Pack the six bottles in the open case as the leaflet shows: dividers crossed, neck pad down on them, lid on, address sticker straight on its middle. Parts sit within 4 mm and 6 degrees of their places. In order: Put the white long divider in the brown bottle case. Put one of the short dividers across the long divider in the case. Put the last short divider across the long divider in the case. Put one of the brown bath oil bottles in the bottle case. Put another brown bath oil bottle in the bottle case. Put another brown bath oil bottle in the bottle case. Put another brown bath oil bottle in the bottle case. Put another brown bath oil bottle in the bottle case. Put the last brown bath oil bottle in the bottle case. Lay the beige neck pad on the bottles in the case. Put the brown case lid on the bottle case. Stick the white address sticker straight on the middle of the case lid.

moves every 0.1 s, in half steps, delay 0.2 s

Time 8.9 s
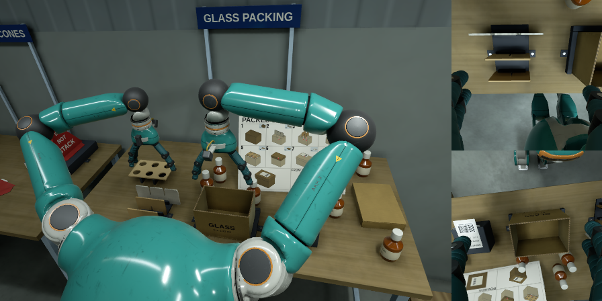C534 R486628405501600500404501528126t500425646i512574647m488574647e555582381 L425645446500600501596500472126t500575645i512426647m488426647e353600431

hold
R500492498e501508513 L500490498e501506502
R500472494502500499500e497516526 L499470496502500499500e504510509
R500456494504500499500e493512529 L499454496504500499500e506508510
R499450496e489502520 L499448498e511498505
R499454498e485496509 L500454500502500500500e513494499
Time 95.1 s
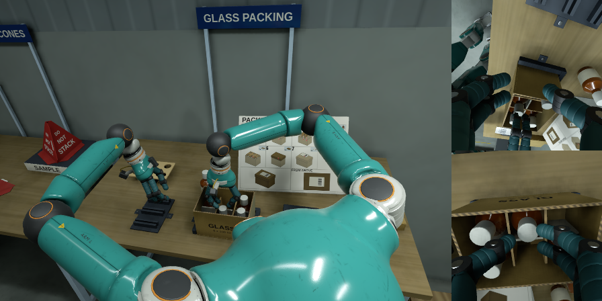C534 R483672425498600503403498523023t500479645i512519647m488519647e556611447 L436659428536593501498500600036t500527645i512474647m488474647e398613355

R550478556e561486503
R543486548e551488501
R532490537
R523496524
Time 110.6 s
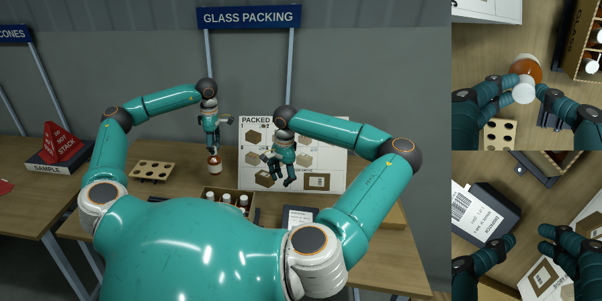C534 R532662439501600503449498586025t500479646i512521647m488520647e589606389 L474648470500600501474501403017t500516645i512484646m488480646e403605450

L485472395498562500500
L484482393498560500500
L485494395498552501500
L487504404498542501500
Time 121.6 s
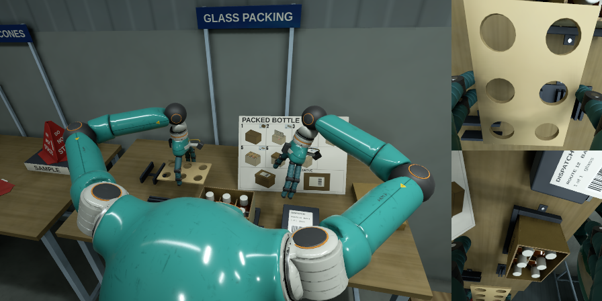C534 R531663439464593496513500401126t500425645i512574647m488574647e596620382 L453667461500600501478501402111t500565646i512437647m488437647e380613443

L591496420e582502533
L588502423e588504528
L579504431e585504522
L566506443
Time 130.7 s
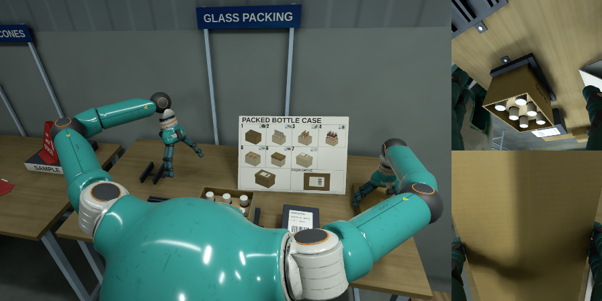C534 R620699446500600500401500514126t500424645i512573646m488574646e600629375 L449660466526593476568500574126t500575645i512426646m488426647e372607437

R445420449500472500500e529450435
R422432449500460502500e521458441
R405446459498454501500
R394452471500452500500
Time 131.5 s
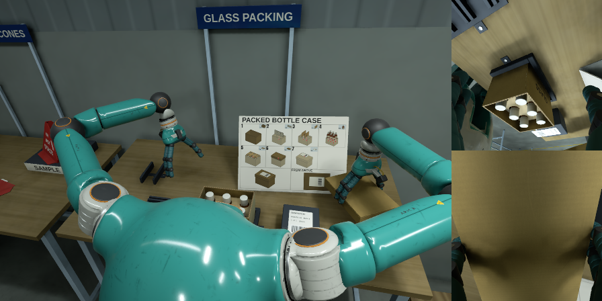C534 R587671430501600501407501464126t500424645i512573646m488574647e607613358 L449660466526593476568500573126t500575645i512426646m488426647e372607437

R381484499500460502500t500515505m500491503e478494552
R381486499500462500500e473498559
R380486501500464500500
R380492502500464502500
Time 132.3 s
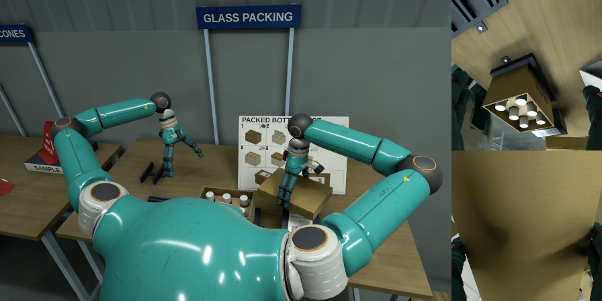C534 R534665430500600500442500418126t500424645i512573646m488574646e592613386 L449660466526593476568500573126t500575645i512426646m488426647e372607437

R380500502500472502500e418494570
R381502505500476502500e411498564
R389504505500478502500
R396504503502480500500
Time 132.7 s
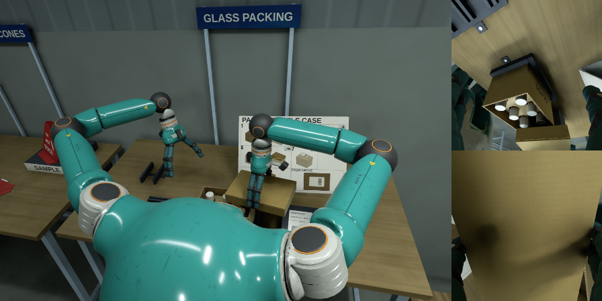C534 R511665431501600499460500408126t500424645i512573646m488574646e578612399 L449660466526593476568500573126t500575645i512426646m488426647e372607437

R417506502502484500500
R435506502500488502500
R462512503500492502500
R484516500t500516506m500492503
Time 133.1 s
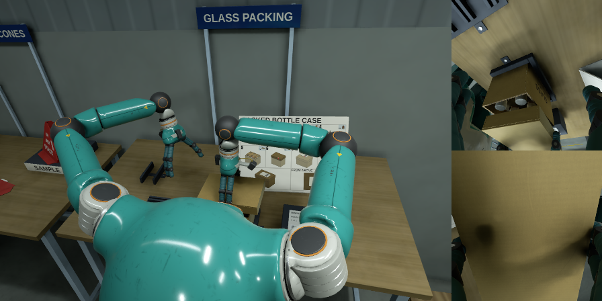C534 R487666432501600500476500403126t500424645i512573646m488574646e557613411 L449660466526593476568500573126t500575645i512426646m488426647e372607437

R496512499
R500504500
hold
hold
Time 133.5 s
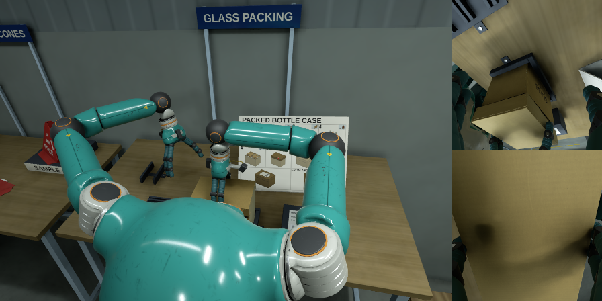C534 R483669432500600500478500402126t500424645i512574646m488575646e555614411 L449660466526593476568500573126t500575645i512426646m488426647e372607437

R504510501501498504500
R508518502504498509500
R506522501
R502524500
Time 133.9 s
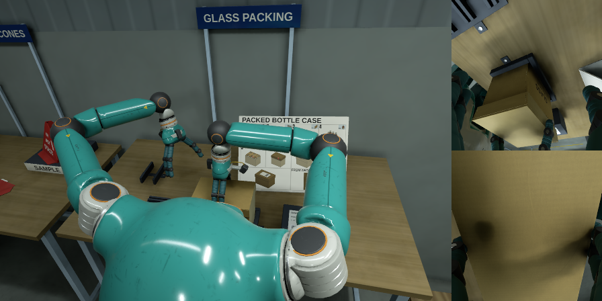C534 R484671432497600501479500402126t500424645i512574646m488575646e558616410 L449660466526593476568500574126t500575645i512426646m488426647e372607437

R500530500
R500534502
R500526502
R500518500
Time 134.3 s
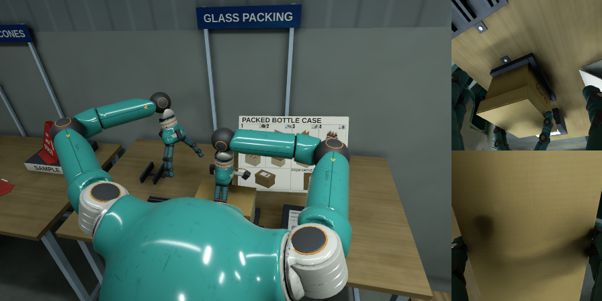C534 R484676432496600501479500402126t500425646i512574646m488575646e558619410 L449660466526593476568500574126t500575645i512426646m488426647e372607437

Rt500515504i500485504
hold
hold
Rt500507503i500493503m500495502
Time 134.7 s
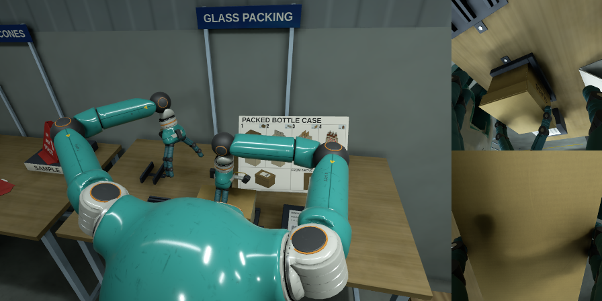C534 R484679432496600502480501402126t500426645i512574645m488575646e558621410 L449660466526593476568500574126t500575645i512426646m488426647e372607437

Rt500499500i500500501m500500501
R501502502t500498499i500502500m500502499
Rt500498499i500502500m500502499
Rt500497498i500502499m500502498
Rt500496498i500504498m500503498
R500500500i500503498m500503498
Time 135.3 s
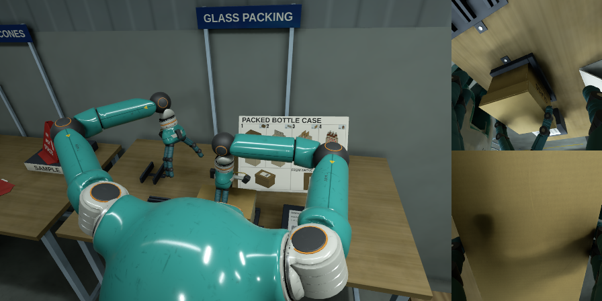C534 R484679432496600501479500402126t500422644i512578644m488579644e558622410 L449660466526593476568500574126t500575645i512426646m488426647e372607437

Rt500498499i500502499m500501499
Ri500499500m500499500
Rt500501500
R500486500
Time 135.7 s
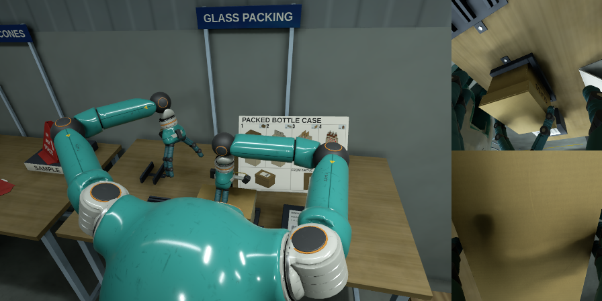C534 R484679432496600501479500402126t500418642i512581643m488581643e558622410 L449660466526593476568500573126t500575645i512426646m488426647e372607437

R500460500
R507438504
R522432512e515456491
R546442528
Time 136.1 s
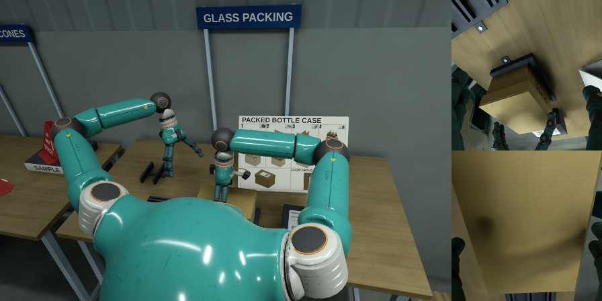C534 R484673432496600502479501402126t500419642i512580643m488580643e558619410 L449660466526593476568500574126t500575645i512426646m488426647e372607437

R578462551
R596480561
R596486561
R582490552
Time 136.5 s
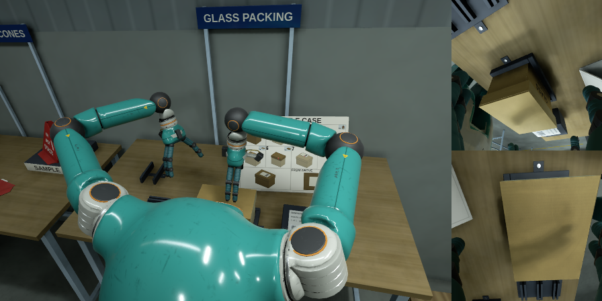C534 R497663440496600501479500402126t500419642i512580643m488580643e565613407 L449660466526593476568500574126t500575645i512426646m488426647e372607437

R570492542
R552494532
R535496523
R519498513
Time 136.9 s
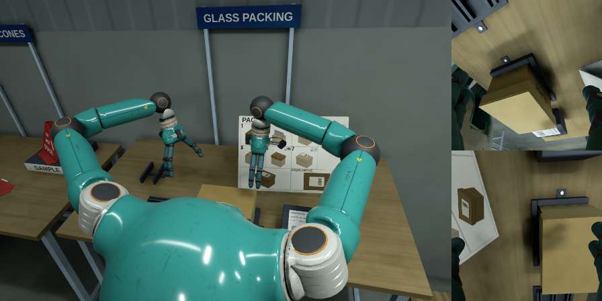C534 R514660451496600501479500402126t500419642i512580643m488580643e573613403 L449660466526593476568500574126t500575645i512426646m488426647e372607437

R507500506
hold
hold
B499499499
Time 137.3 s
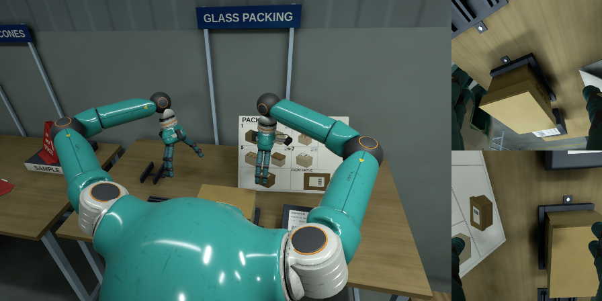C534 R518660454496600501479500402126t500419642i512580643m488580643e574613402 L449660466526593476568500574126t500575645i512426646m488426647e372607437

B494496490
B484490473
B473484456
B465481445
R502496492 B463480442
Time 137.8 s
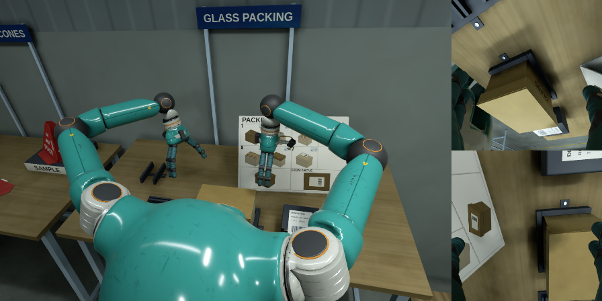C534 R525660447497600501474500404126t500419642i512580643m488580643e580613387 L456660463525593474572500570126t500575645i512426646m488426647e380607437

B467481448
B476486461
B487493478
hold
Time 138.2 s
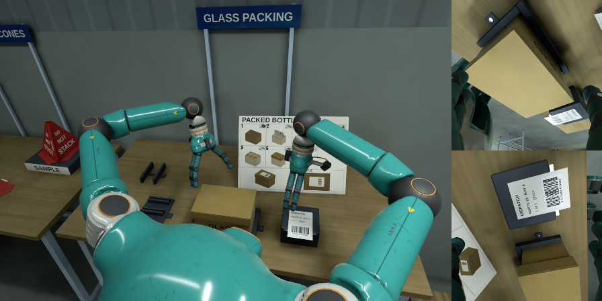C534 R542659420496600502459501409126t500419642i512580643m488580643e586612359 L477659446521594471581500558126t500575645i512426646m488426647e395607435

hold
hold
hold
hold
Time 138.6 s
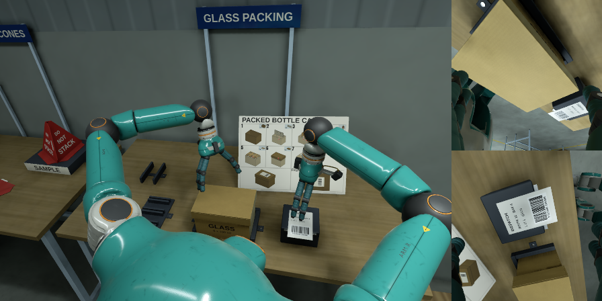C534 R545660415497600502456500410126t500419642i512580643m488580643e587613351 L481660443520593470584500555126t500575645i512426646m488426647e399607434

hold
hold
hold
hold
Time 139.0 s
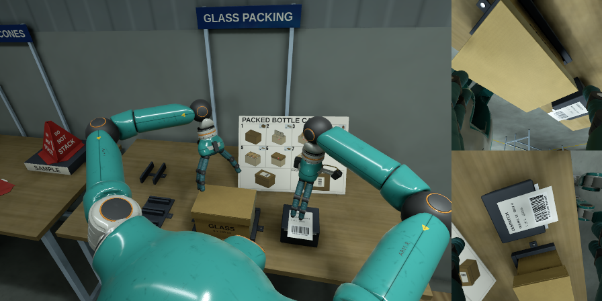C534 R545660415497600502456500410126t500419642i512580643m488580643e587612351 L481660443520593470584500555126t500575645i512426646m488426647e399607434

hold
hold
Rt500501501i500499501m500498501
Rt500503502i500497502m500496502
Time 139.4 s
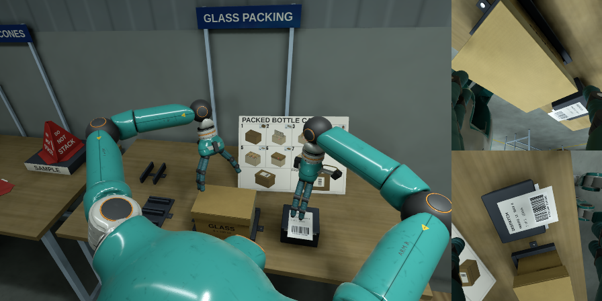C534 R545660415497600502456500410126t500419642i512580643m488580643e587612351 L481660443520593470584500555126t500575645i512426646m488426647e399607434

Rt500505503i500495503m500495503
Rt500505503i500495503
Rm500497502
hold
hold
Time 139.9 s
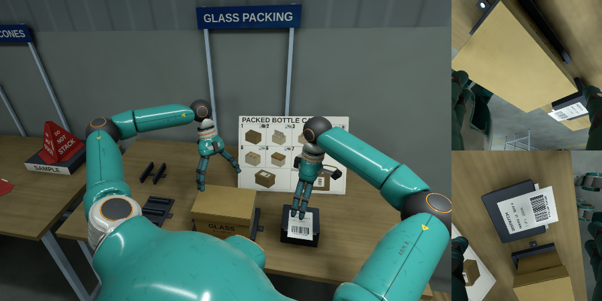C534 R545660415497600502456500410126t500424645i512575646m488575646e587613351 L481660443520593470584500555126t500575645i512426646m488426647e399607434

hold
R499504496498514501500t500508500i500491500m500491500 L483496496497488497500t500491500i500509500m500509500
R498506493495530503500t500512500i500488500m500488500 L465492493493476494500t500488500i500512500m500512500
R496508491493542504500i500489500m500489500 L453488490488466491500t500488500i500512500m500511500
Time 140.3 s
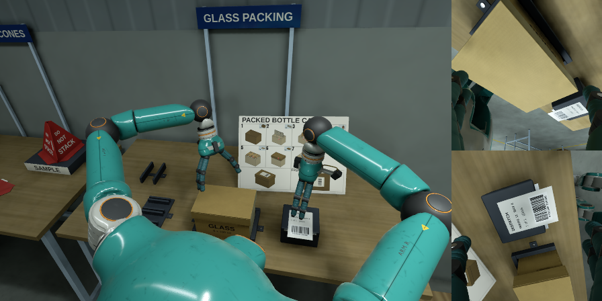C534 R545660414496600502452500412126t500427646i512572647m488572647e587613351 L480659443522593470582500558126t500573646i512428647m488428647e397607433

R497510489492548506500t500508499i500490499m500489499 L449486489486456488500t500491500i500511500m500510500
R499510489492552506500t500506499i500490499m500489499 L447486489487450484500t500493500i500511500m500511500
R498508491492552506500t500506500i500489500m500489500 L450488487488450482500t500494500i500511500m500511500
R498508491494552507500t500506500i500488500m500488500 L453488488489454485500t500494500i500511500m500510500
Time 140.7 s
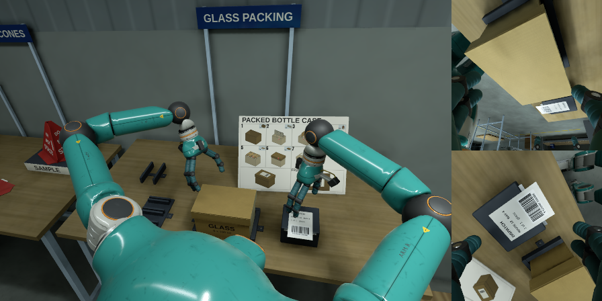C534 R545662412493600499428494431103t500439646i512559647m488558647e588614350 L470657441536588471563500578102t500560646i512442647m488441647e385605426

R498508491494552509500t500507500i500488500m500487500 L457488489493460486500t500494500i500511500m500511500
R500508492496552509500t500508500i500488500m500488500e515502483 L461490490495468486500t500493500i500512500m500511500
R500506492496550509500t500509500i500488500m500488500e515500481 L465492491497474489500t500492500i500512500m500511500
R498506491498550510500t500509500i500488500m500488500 L473494493498480493500t500491500i500512500m500511500
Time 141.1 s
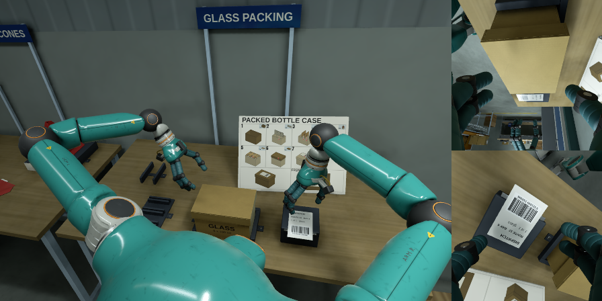C534 R544664411486599498407487465081t500446646i512545647m488544646e590616348 L461654439555581481534499594082t500553646i512455647m488454647e369599410

R498508491498552510500t500509500i500488500m500488500 L483496496497488495500t500491500i500512500m500512500
R500508492499554510500t500509500i500489500m500490500 L490498498499494498500t500491500i500512500m500512500
R500506492499552510500t500510500i500495500m500495500 Lt500492500i500505500m500511500
R498506491499552510500t500512500i500496500m500496500 L500500500t500489500i500505500m500506500
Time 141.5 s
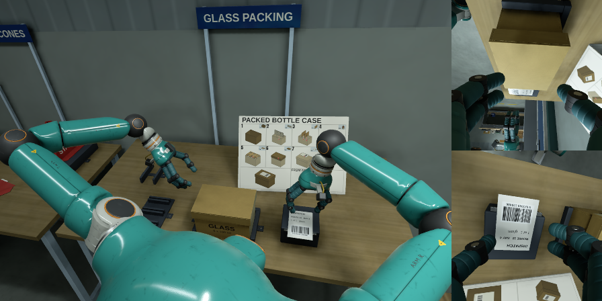C534 R543665409479598505403479508054t500458646i512530647m488529647e595618342 L456653438562578487521500598055t500542646i512470647m488469647e363594398

R498506491502552509500t500512500m500498500 Lt500488500m500504500
R498508491504550509500t500501500i500497500m500497500e518498470 Lt500495499i500501499m500502499
R498508491504552509500t500504499i500494499m500495499 Lt500497499i500505499m500504499
R499506489504552507500i500499500m500499500 Lt500496500i500501500m500501500
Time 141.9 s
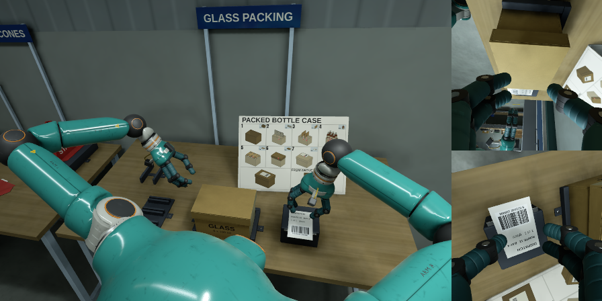C534 R543667407476596514413473541039t500470646i512526647m488526646e598619337 L456653438561578487521500598039t500531646i512475647m488475647e363594398

R497508489504552507500t500508498i500497499m500497499 Lt500496500i500502500m500502500
R498508491506552508500t500502500i500502500m500503500 Lt500492498i500504499m500504499
R498508491506552508500t500501501 Lt500498500i500499500m500499500
R496508491507552506500m500503501
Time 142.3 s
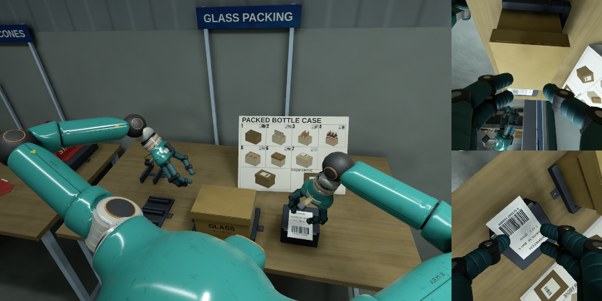C534 R542669405479594529441465573032t500474644i512523646m488523646e602619330 L456653438561578487521500598031t500526645i512477646m488478646e363594398

R497508489507552506500
R497508489509552504500
R495510488509552504500
R494510490510552502500
